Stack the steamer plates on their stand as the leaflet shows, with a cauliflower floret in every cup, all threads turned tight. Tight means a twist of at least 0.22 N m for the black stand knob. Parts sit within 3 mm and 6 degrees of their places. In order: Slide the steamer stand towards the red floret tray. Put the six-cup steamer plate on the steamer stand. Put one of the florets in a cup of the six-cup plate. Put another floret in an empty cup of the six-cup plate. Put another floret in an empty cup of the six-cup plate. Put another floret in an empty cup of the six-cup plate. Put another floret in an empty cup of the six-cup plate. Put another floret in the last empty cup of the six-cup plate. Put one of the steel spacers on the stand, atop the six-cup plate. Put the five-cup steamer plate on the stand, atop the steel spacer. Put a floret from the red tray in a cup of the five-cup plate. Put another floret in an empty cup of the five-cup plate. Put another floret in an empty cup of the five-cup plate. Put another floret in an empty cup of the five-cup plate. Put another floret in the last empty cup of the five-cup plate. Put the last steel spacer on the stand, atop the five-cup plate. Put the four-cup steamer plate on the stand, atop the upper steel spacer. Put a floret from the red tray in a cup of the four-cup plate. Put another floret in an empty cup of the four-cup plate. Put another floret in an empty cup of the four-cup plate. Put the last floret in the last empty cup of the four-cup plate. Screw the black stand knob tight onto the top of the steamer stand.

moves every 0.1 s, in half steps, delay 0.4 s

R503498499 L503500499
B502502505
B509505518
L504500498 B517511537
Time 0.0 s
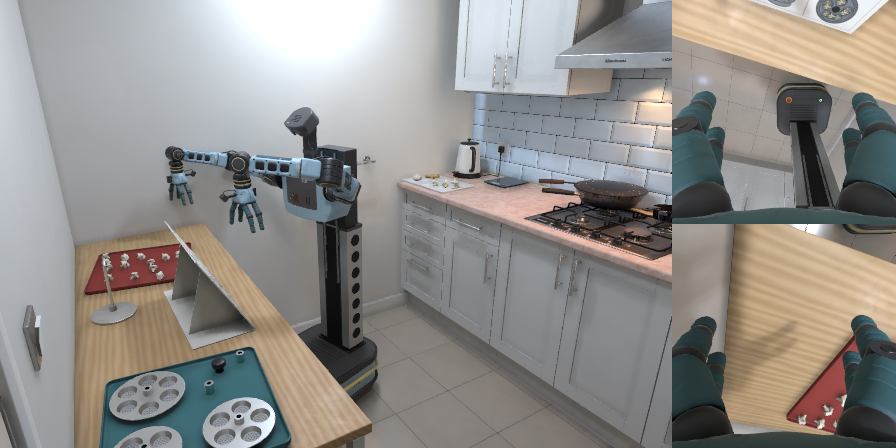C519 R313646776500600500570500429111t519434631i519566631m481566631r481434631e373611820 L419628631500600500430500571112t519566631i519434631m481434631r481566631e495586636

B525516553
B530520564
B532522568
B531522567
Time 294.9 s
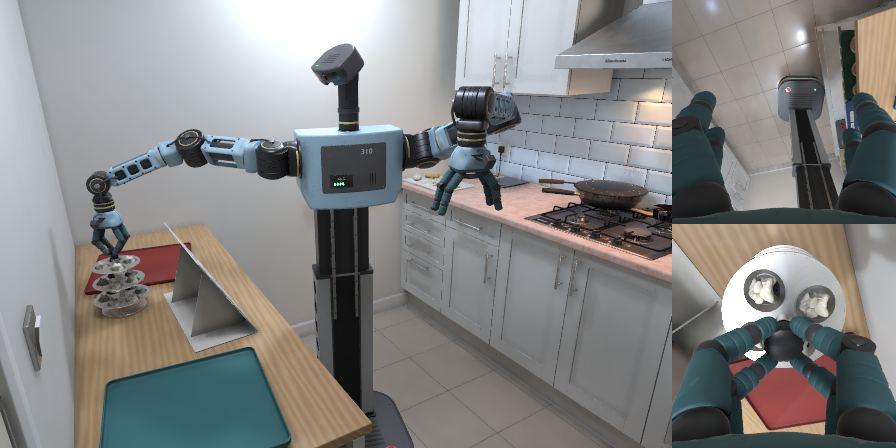C519 R318634593500600500400500498008t519488629i519512630m481513630r481487630e390557607 L572573493500600500402500481112t519566631i519434631m481434631r481566631e610532559

R504496501500566500500
R504496501500602500500
R504496501499630502500
R504494501499646502500
R504496501499654502500
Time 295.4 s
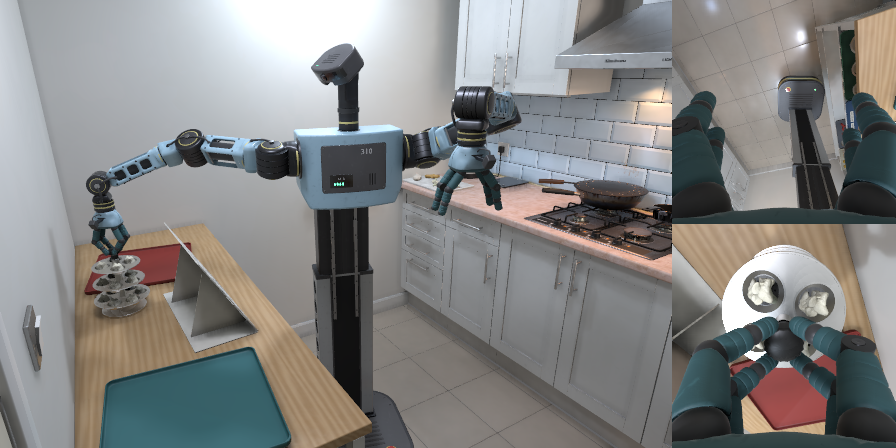C519 R318634593500600500400500504008t519488629i519512630m481513630r481487630e390556607 L572573493500600500402500481112t519566631i519434631m481434631r481566631e610532559

R504496501500656500500
R504496501500656500500e498494489
R504496501500656500500
R504496501500656500500
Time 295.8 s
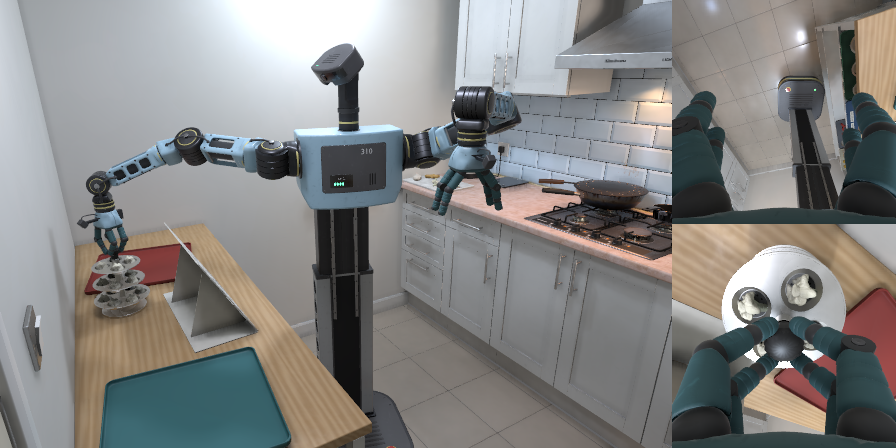C519 R318634593500600500420500559008t519488629i519512630m481513630r481487630e390555606 L572573493500600500402500481112t519566631i519434631m481434631r481566631e610532559

R504496501500656500500
R504496501500656500500
R504496501500656500500
R504496501500656500500
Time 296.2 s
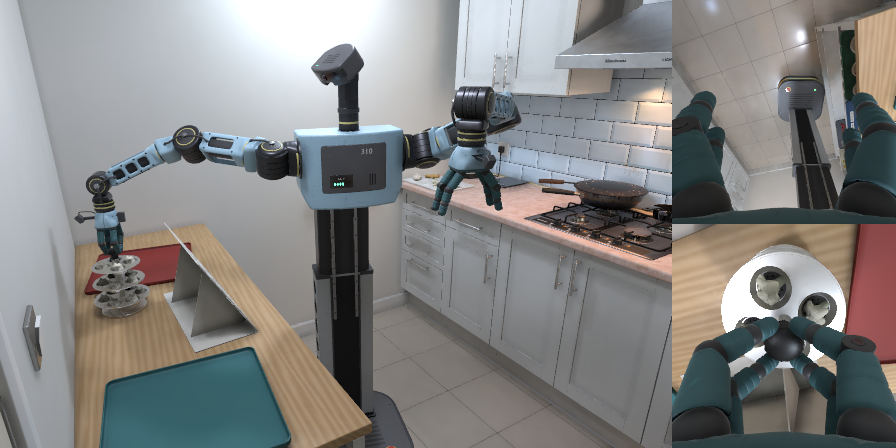C519 R318634593500600500479500598008t519488629i519512630m481513630r481487630e390553604 L572574493500600500402500481112t519566631i519434631m481434631r481566631e610532559

R504496501500656500500
R504496501500656500500
R504496501500658500500
R504496501500656500500
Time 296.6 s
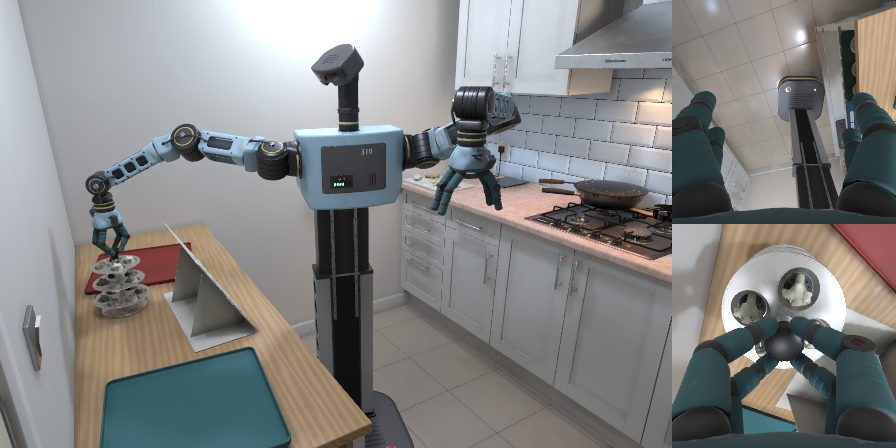C519 R318635593500600500566500575008t519488629i519512630m481513630r481487630e389551602 L572573493500600500402500481112t519566631i519434631m481434631r481566631e610532559

R504496501500656500500
R504496501500656500500
R504496501500656500500
R504496501500656500500
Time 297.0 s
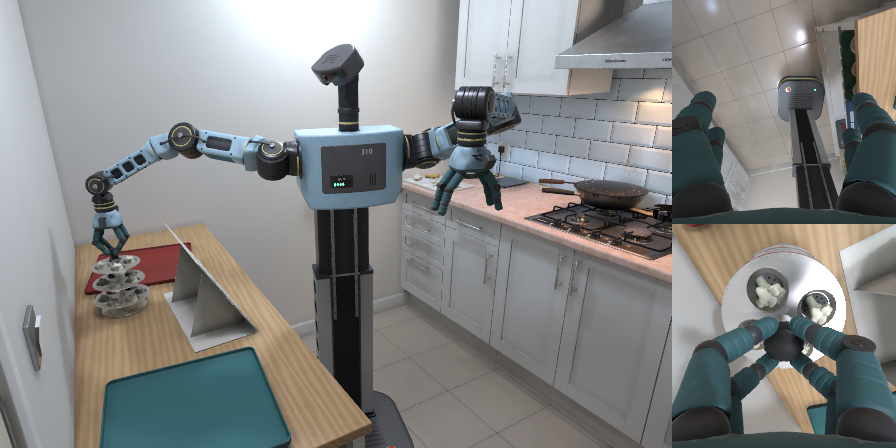C519 R318635593500600500600500502008t519488629i519512630m481513630r481487630e389549599 L572574493500600500402500481112t519566631i519434631m481434631r481566631e610532559

R504496501500656500500
R504496501500654500500
R503496502500654500500e496502481
R503496502498654499500
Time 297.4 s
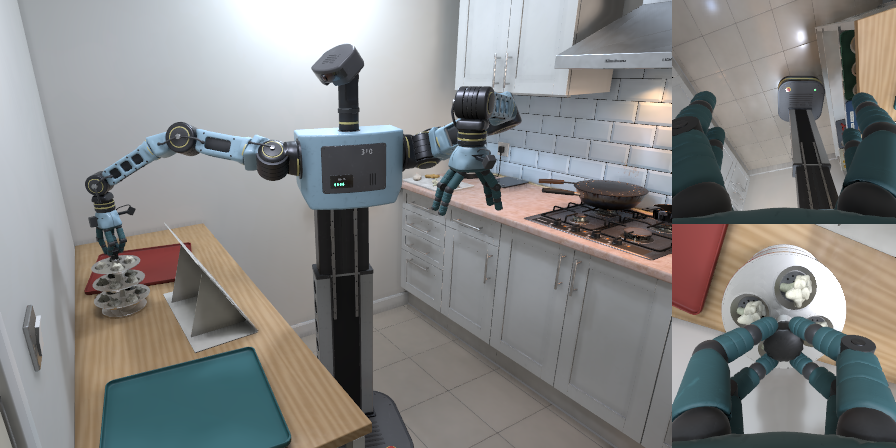C519 R318635593500600500568500427008t519487629i519512630m481513630r481487630e388548595 L572574493500600500402500481112t519566631i519434631m481434631r481566631e610532559

R503496502498656499500i500487494r500515493
R504496501500638500500t500503499i500494498m500493497r500507497
R504496501500612500500t500499500i500501500m500501500r500499500
R504496501500574500500t500498500i500502500m500502500r500498500
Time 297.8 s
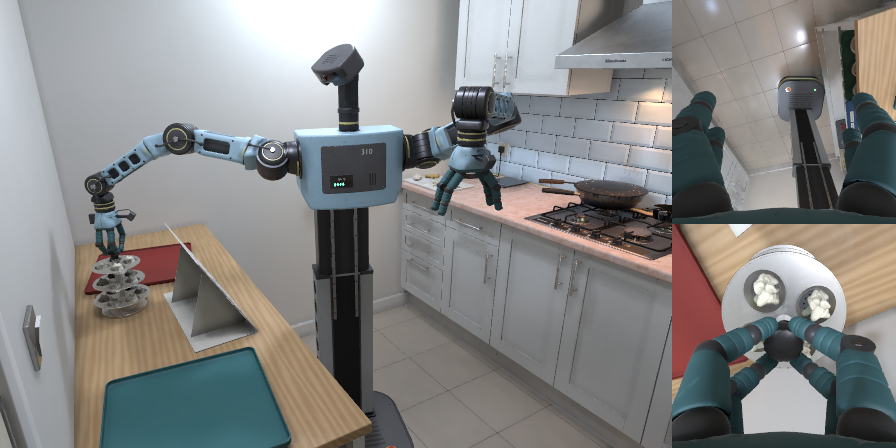C519 R318635593500600500492500400008t519487629i519512630m481513630r481487630e388547591 L572573493500600500402500481112t519566631i519434631m481434631r481566631e610532559

Rt500496500i500504500m500504500r500496500
R503496502499502502500t500491501i500509500m500508500r500491500
R503496502499472502500t500490502i500511501m500510501r500490501
R503498502500434500500t500494502m500510501r500492501
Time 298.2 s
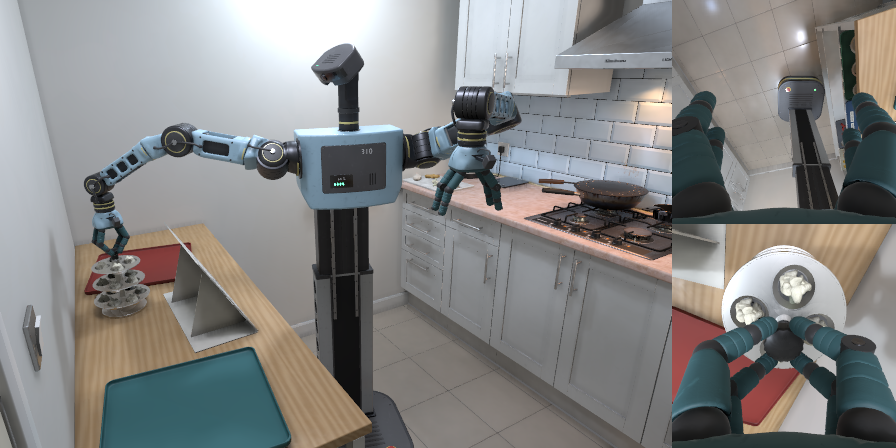C519 R318635593500600500426500433009t519487629i519513630m481514630r481486630e388547588 L572574493500600500402500481112t519566631i519434631m481434631r481566631e610532559

R502498504500398500500i500504501m500504501r500497501
R502500504500370500500
R501498503500354500500m500499500
R503498502500348500500t500499500
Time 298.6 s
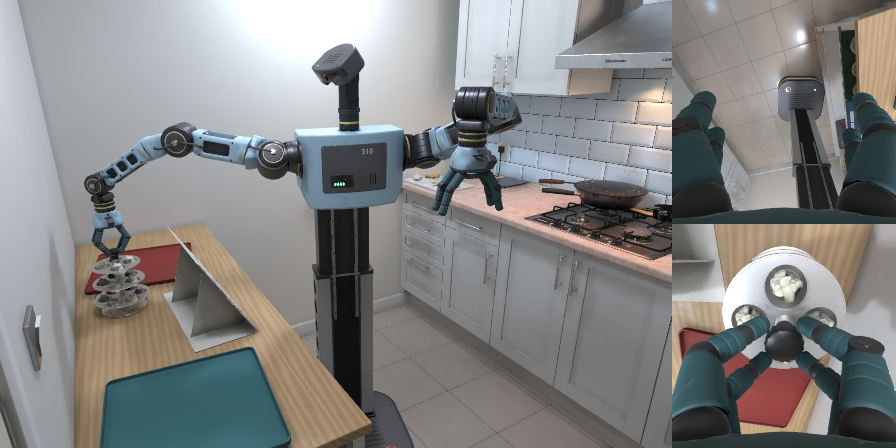C519 R318634592500600500418500443025t519479630i519520630m481521630r481479630e388547587 L573574493500600500402500481112t519566631i519434631m481434631r481566631e610532559

R503498502500346500500
R502498501499346502500
R502498501499346502500
R501498503499346502500e500512529
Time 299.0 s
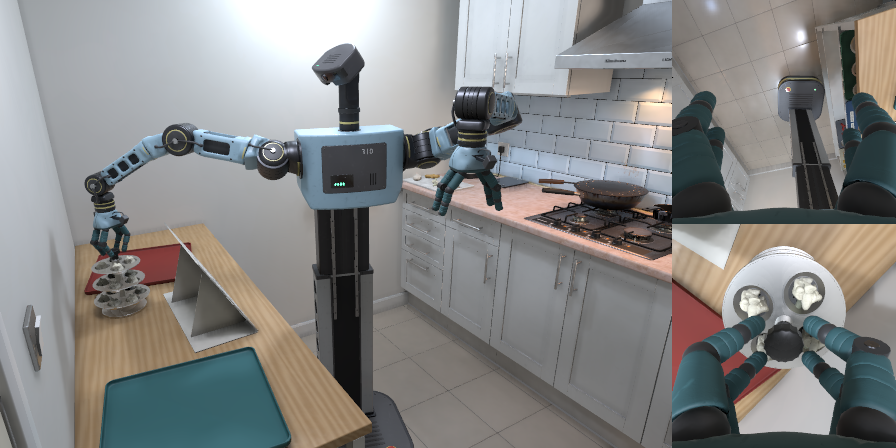C519 R318634592500600500465500406031t519477631i519524631m481525631r481476631e388547590 L572574493500600500402500481112t519566631i519434631m481434631r481566631e610532559

R502498504500344500500
R502498504502344501500
R502498504502344501500
R501498503501346503500
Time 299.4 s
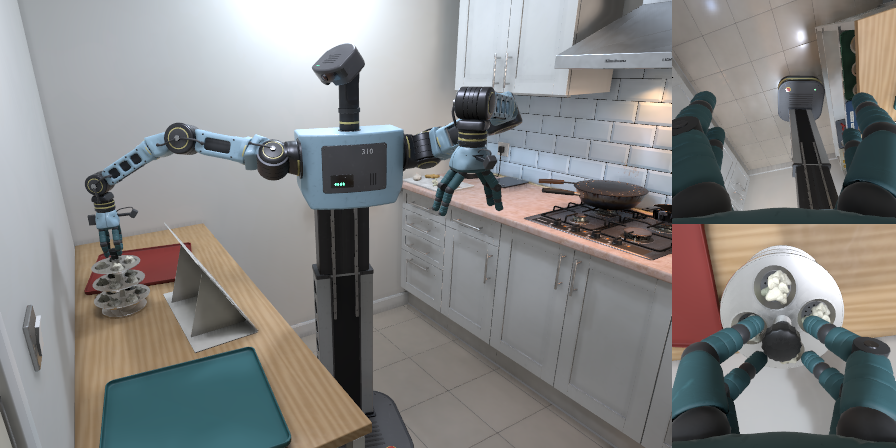C519 R318634592500600500545500411032t519476631i519524631m481525631r481476631e388547593 L573574493500600500402500481112t519566631i519434631m481434631r481566631e610532559

R502498501500346500500
R502498501500346500500
R503498502500346500500
R502498504499346502500
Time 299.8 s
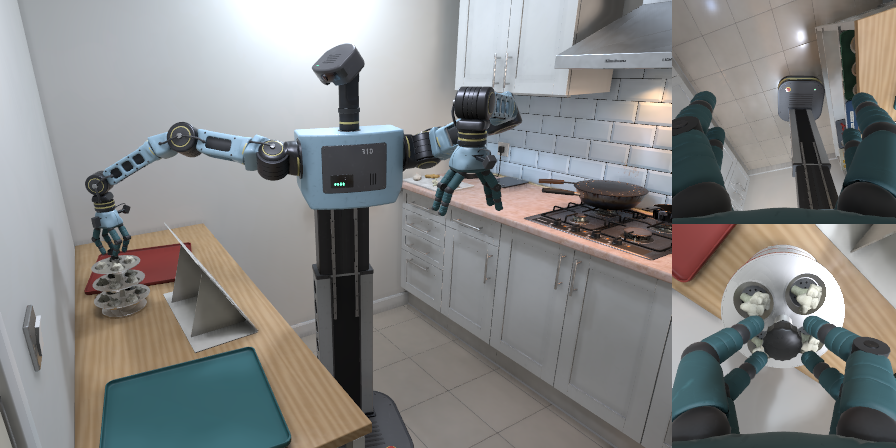C519 R318634593500600500593500464032t519476631i519524631m481525631r481476631e389549598 L572574493500600500402500481112t519566631i519434631m481434631r481566631e610532559

R502498504499346502500
R502498504500344500500
R502500501500344500500
R502500501500344500500
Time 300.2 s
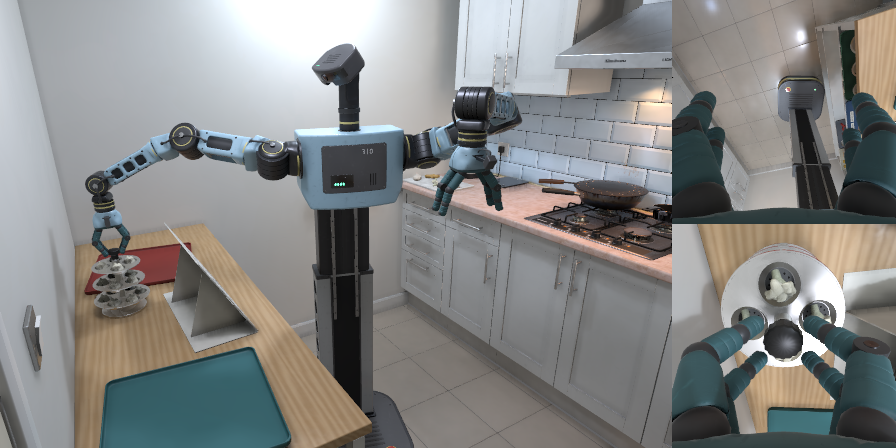C519 R318634592500600500585500553032t519476631i519524631m481525631r481476631e389550600 L573574493500600500402500481112t519566631i519434631m481434631r481566631e610532559

R502498501500346500500
R502498504500346500500
R502498504500346500500
R502498504499346502500e502520518
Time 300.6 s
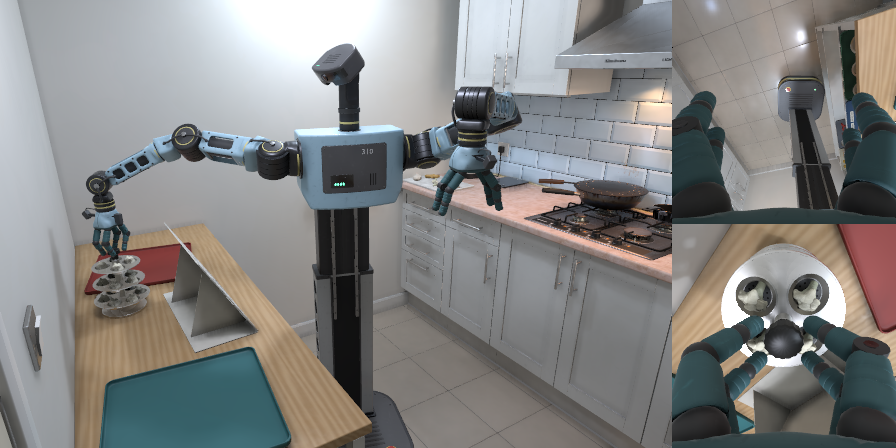C519 R318634593500600500518500598032t519476631i519524631m481525631r481476631e389552603 L573574493500600500402500481112t519566631i519434631m481434631r481566631e610532559

R503498502500346500500t500502500i500498500m500499500r500502500
R503498502500362500500t500512500i500488500m500488500r500512500
R501498503500388500500
R501500503500424500500t500504499i500495499m500494499r500506499
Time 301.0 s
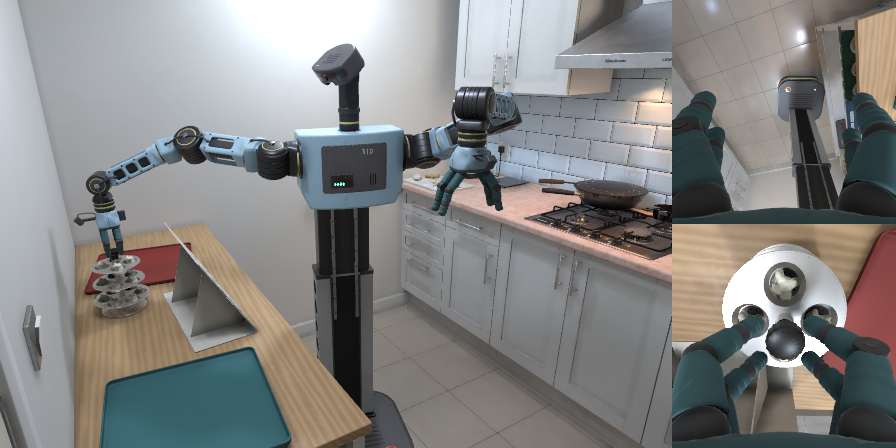C519 R318634592500600500439500580032t519476631i519524631m481525631r481476631e390554605 L572574493500600500402500481112t519566631i519434631m481434631r481566631e610532559

Rt500507497i500489496m500489496r500511496
Rt500510495i500483492m500484492r500517492
Rm500485494r500516493
Rt499505498i500488496m500490496r500511496
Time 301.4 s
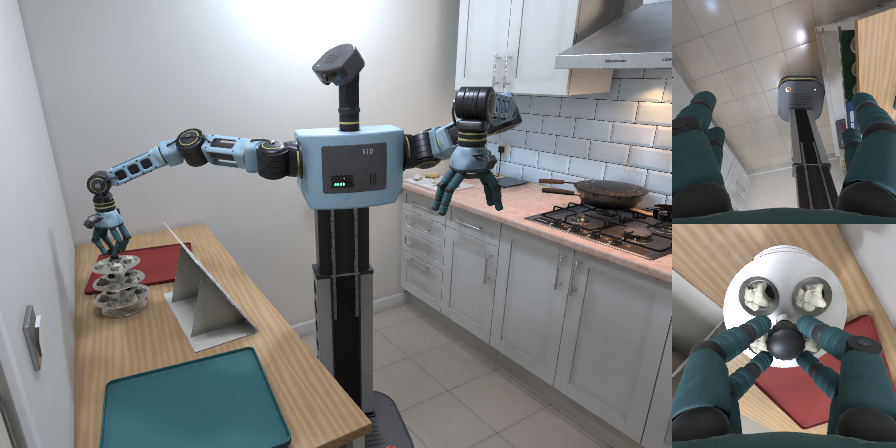C519 R318634593500600500401500516016t519484632i519517631m481517631r481484632e390556607 L573574493500600500402500481112t519566631i519434631m481434631r481566631e610532559

Rt499505498m500490496
Rt499506498i500487495m500489496r500512495
Rt500507497i500486494m500487495r500513494
R504496501500502500500t500508497i500484493m500485494r500515493
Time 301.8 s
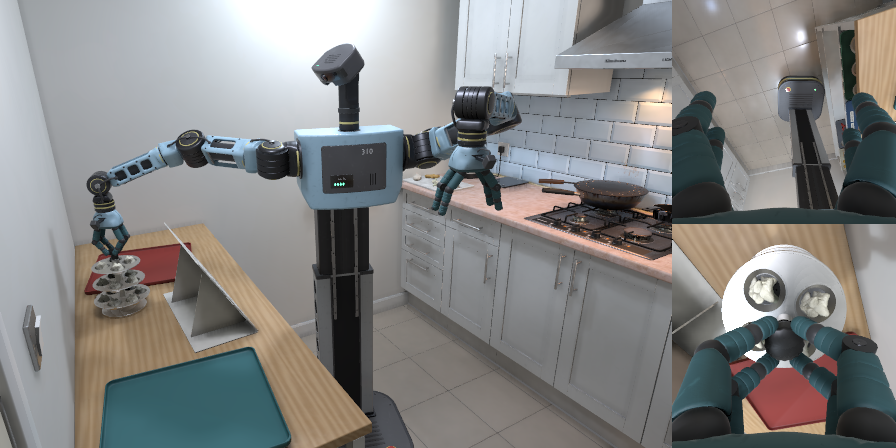C519 R318634593500600500400500498009t519488630i519514630m481513630r481488630e390557608 L572574493500600500402500481112t519566631i519434631m481434631r481566631e610532559

R504496501500516500500t500509496i500483492m500484493r500516492
R504496501500534500500m500485493r500516493
R504496501500566500500
R504496501500602500500
R504498501498630499500
R504498501498646499500
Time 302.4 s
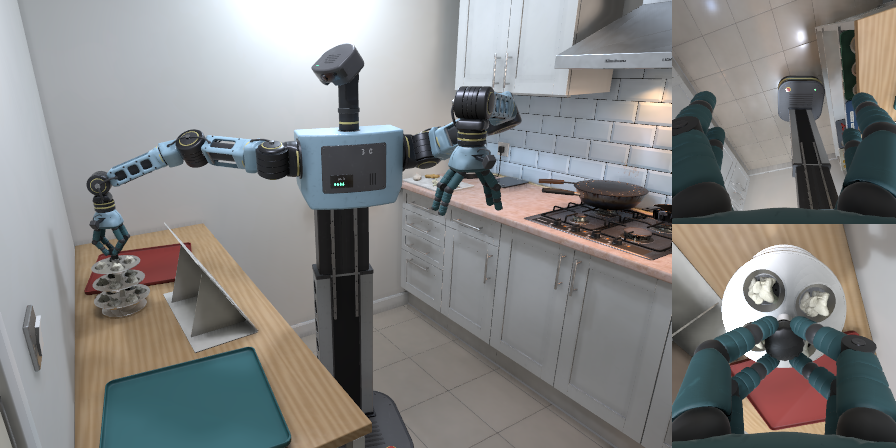C519 R318634593500600500400500502008t519488629i519513630m481513630r481488630e390557608 L572573493500600500402500481112t519566631i519434631m481434631r481566631e610532559

R504498501499652502500
R504496501500656500500
R504498501500656500500
R503498502500656500500
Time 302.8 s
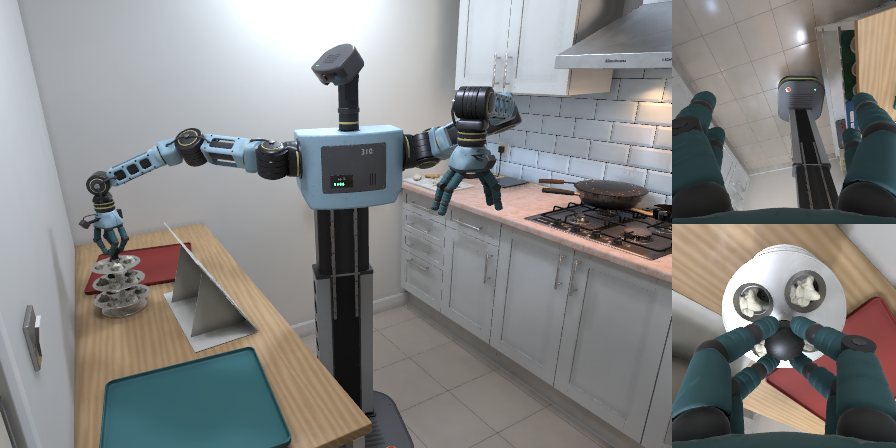C519 R318635593500600500414500551008t519488629i519513630m481513630r481488630e390556607 L572573493500600500402500481112t519566631i519434631m481434631r481566631e610532559

R503498502500656500500
R503498502500656500500e497492486
R504498501500656500500
R504498501500656500500
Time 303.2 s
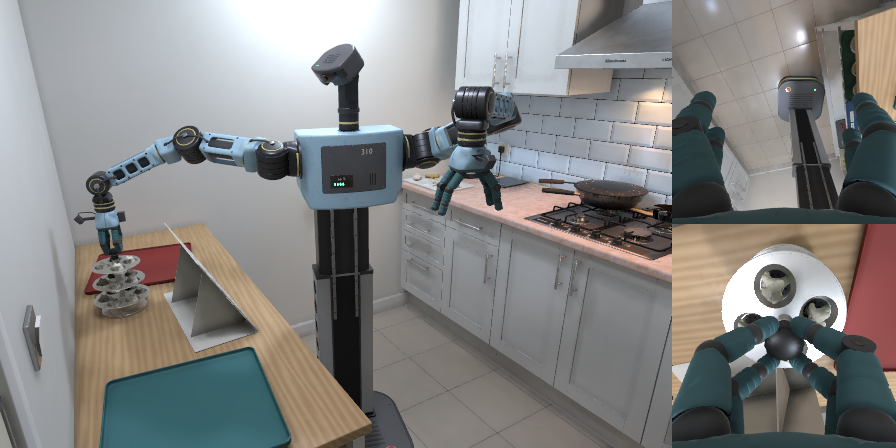C519 R318635593500600500479500598008t519488629i519513630m481513630r481489630e390554605 L572574493500600500402500481112t519566631i519434631m481434631r481566631e610532559

R504498501500656500500
R504498501500656500500
R504498501500656500500
R504498501500656500500
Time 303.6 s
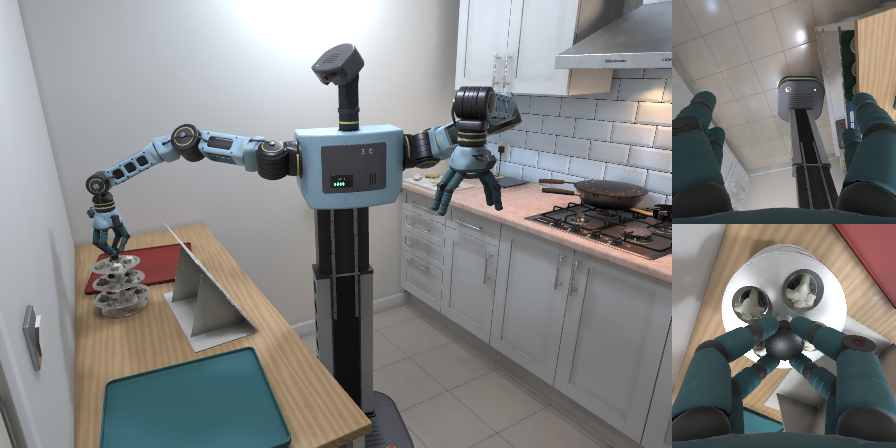C519 R318635593500600500558500582008t519488629i519513630m481512630r481488630e389552603 L572574493500600500402500481112t519566631i519434631m481434631r481566631e610532559

R504498501500656500500
R503498502500656500500
R503498502500656500500
R504498501498654499500e497498479
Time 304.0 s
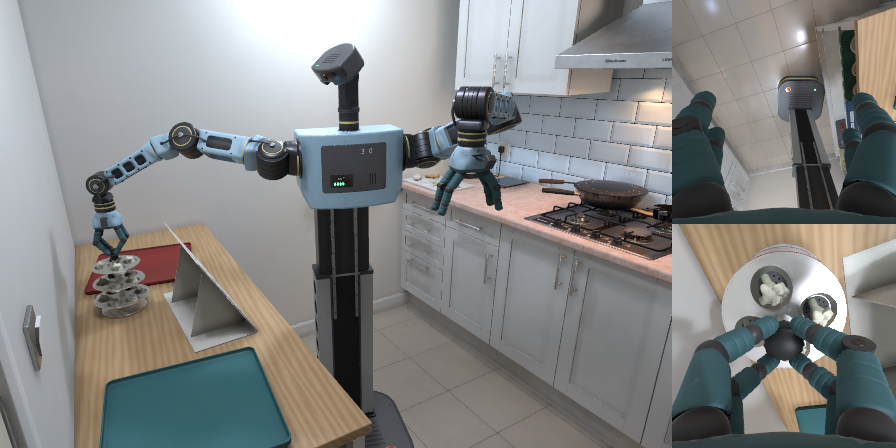C519 R318635593500600500599500512008t519488629i519513630m481512630r481488630e389550600 L572574493500600500402500481112t519566631i519434631m481434631r481566631e610532559

R504498501498654499500
R504498501498654499500
R504498501498656499500
R504498501500656500500
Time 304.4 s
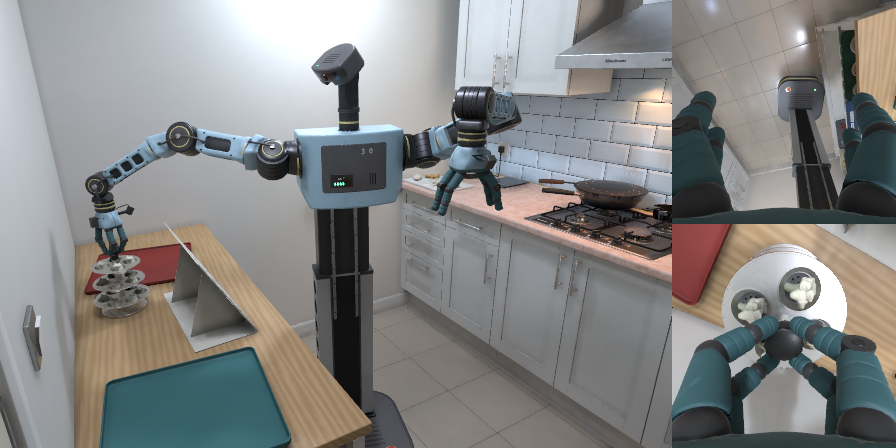C519 R318635593499600500576501435008t519488629i519512630m481512630r481488630e388548596 L572574493500600500402500481112t519566631i519434631m481434631r481566631e610532559

R504498501500656500500
R504498501500654500500t499508497i500485493r500515493
R504498501498638499500t499504499i500493497m500493497r500507497
R504498501498612499500t500499500i500501500m500501500r500499500
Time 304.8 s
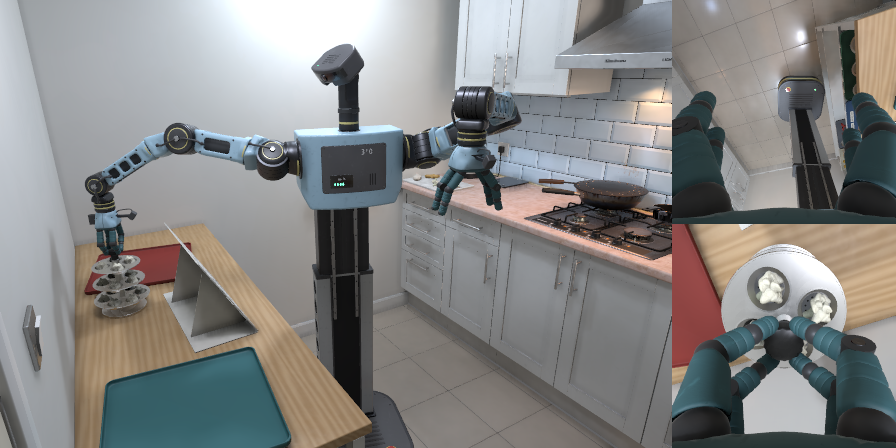C519 R318635593499600500503500400008t519488629i519512630m481512630r481488630e388547593 L572573493500600500402500481112t519566631i519434631m481434631r481566631e610532559

R504498501498574499500t500498500i500502500m500502500r500498500
Rt500496500i500504500m500504500r500496500e501502503
R504498501500502500500t500491500i500508500m500508500r500490500
R504498501500472500500t500489501i500510501m500510501r500488501
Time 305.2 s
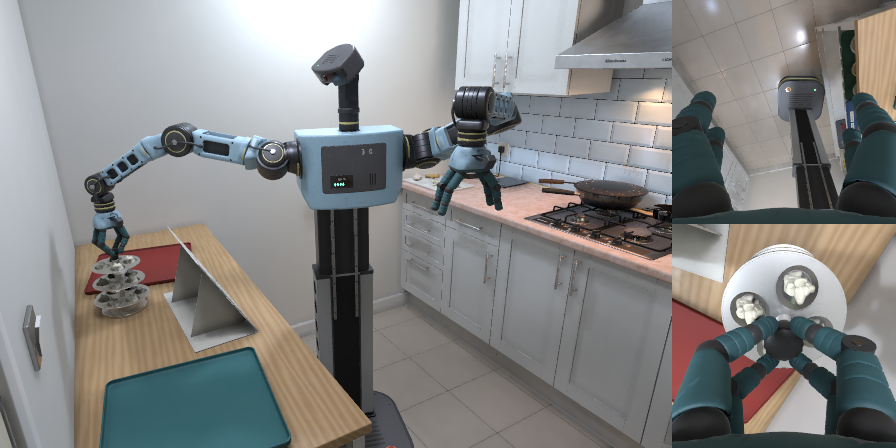C519 R318635593500600500431500428009t519488630i519513630m481513630r481488630e388547588 L572574493500600500402500481112t519566631i519434631m481434631r481566631e610532559

R503498502500434500500t499493501m500510501r500488501
R501498503500398500500i500504501m500505501r500495501
R501498503500370500500m500501500r500499500
R501498503500354500500m500499500r500502500
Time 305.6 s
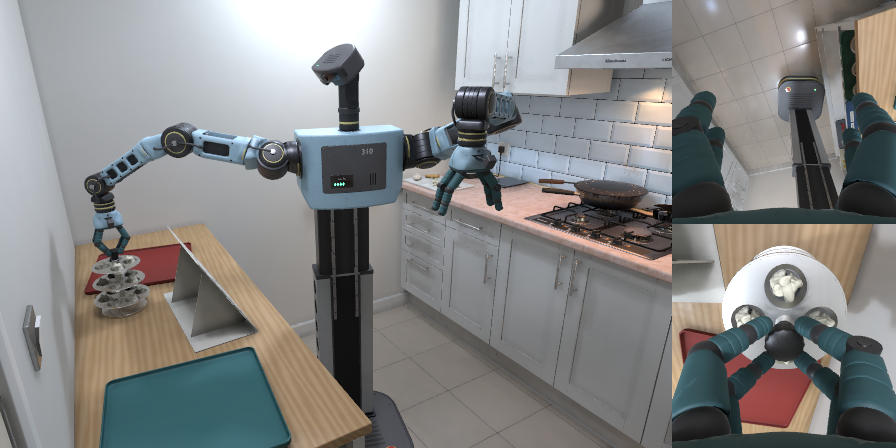C519 R318635592500600500417500444021t519481630i519519630m481519630r481481630e387547587 L573574493500600500402500481112t519566631i519434631m481434631r481566631e610532559

R502498504499348502500
R502498504499346502500
R503498502499344502500
R502498501500344500500
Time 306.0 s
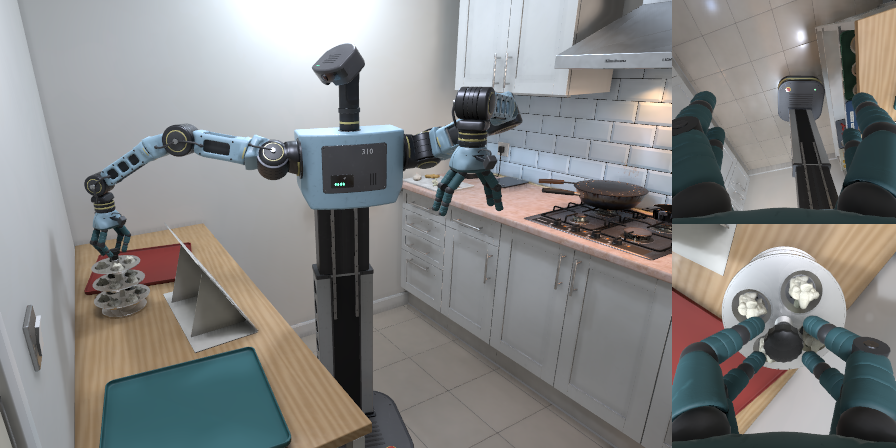C519 R318635592500600500456500410032t518476631i519524631m481525631r481474631e388547589 L573574493500600500402500481112t519566631i519434631m481434631r481566631e610532559

R502498501500346500500
R502498501500346500500
R502498504500346500500
R502498504502346501500
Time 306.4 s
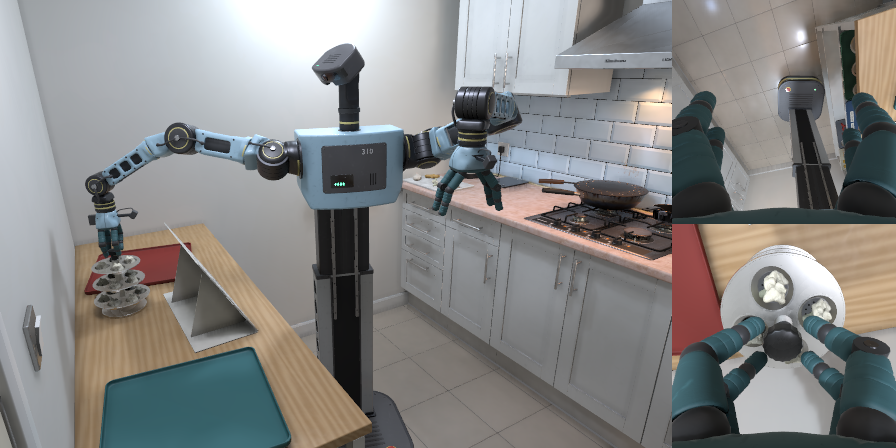C519 R318635592500600500537500407032t518476631i519524631m481524631r481476631e388547593 L573574493500600500402500481112t519566631i519434631m481434631r481566631e610532559

R502498504501346503500
R502498501499344502500e506514528
R502498501500344500500
R502498504500344500500
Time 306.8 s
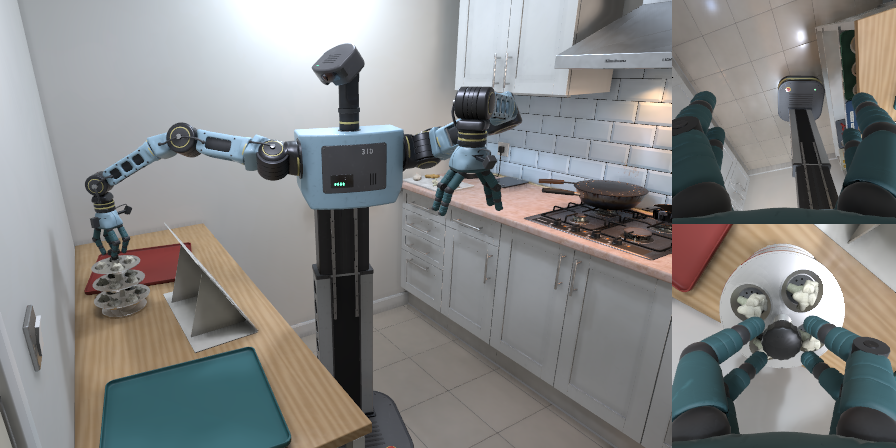C519 R318635592500600500589500455032t518476631i519524631m481524631r481476631e388549596 L572574493500600500402500481112t519566631i519434631m481434631r481566631e610532559

R502500504500346500500
R502498504499346502500
R501498503499346502500
R501498503499346502500
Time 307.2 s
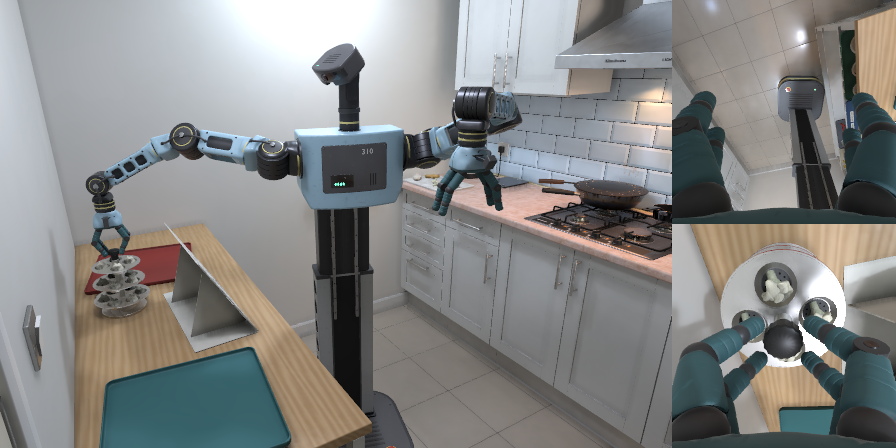C519 R318634592500600500589500545032t518476631i519524631m481524631r481476631e389550600 L573574493500600500402500481112t519566631i519434631m481434631r481566631e610532559

R502498501500346500500
R503498502500344500500
R502498504500344500500
R502500504500344500500
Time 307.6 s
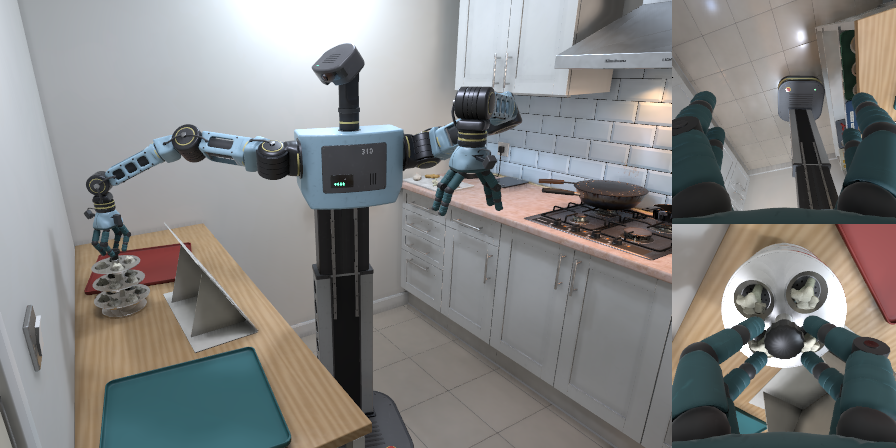C519 R318635593500600500527500596032t518476631i519524631m481524631r481476631e389552603 L573574493500600500402500481112t519566631i519434631m481434631r481566631e610532559

R502498504500346500500
R503500502500346500500i500498500r500501500
R502498501500362500500t500511500i500488500m500489500r500512500
R502498501499388502500
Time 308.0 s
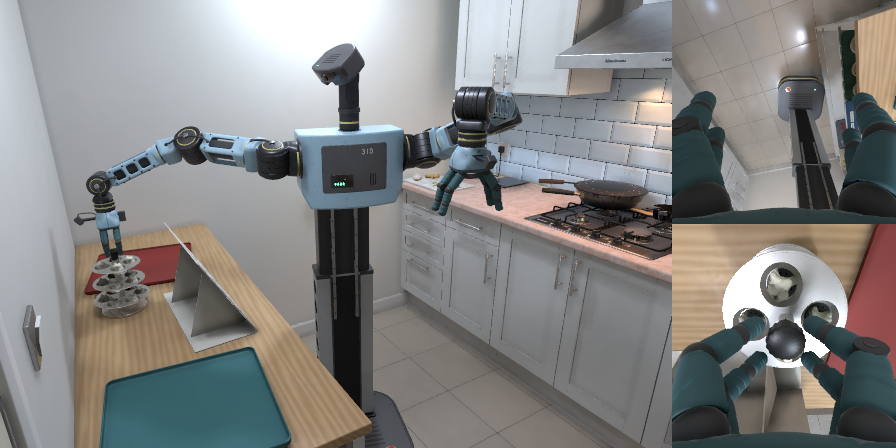C519 R318635592500600500447500585032t518476631i519524631m481524631r481476631e390554605 L573574493500600500402500481112t519566631i519434631m481434631r481566631e610532559

R501498503499426502500t500506500i500498499m500494500r500505499
R502498504500458500500t500502499i500493498m500494498r500506498
Rt500505497i500487494m500489495r500512494
Rt500510495i500480491m500483492r500518492
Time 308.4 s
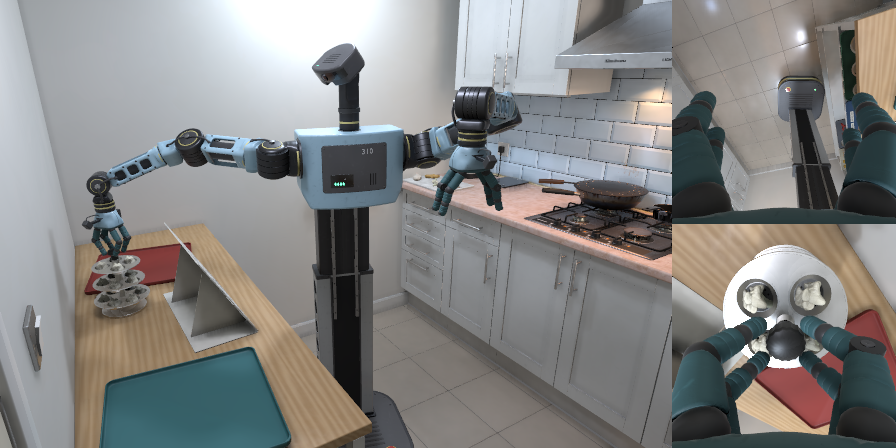C519 R318635592500600500402500522021t518481631i519519631m481520631r481481631e390556607 L573574493500600500402500481112t519566631i519434631m481434631r481566631e610532559

Rt500507497i500486494m500487495r500513495
Rt500504499i500490497m500492497r500509497
Ri500491497
R504498501500502500500m500492497
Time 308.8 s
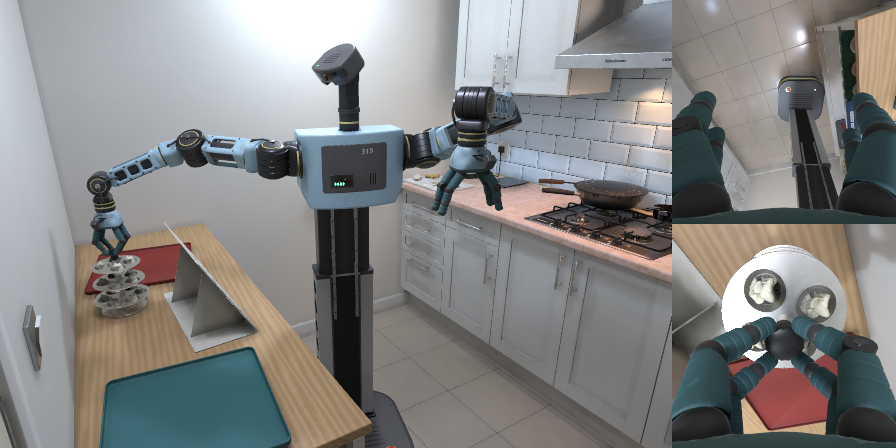C519 R318635593500600500400500497011t518486630i519514630m481514630r481487630e390557607 L572574493500600500402500481112t519566631i519434631m481434631r481566631e610532559

R504498501500504500500t500505498i500489495m500490496r500510496
R504498501500516500500t500506497i500487494m500488495r500512495
R503498502500534500500t500507497i500485493m500486494r500514494
R503498502500566500500t500507497i500485493
R503498502499602502500m500485493e498500499
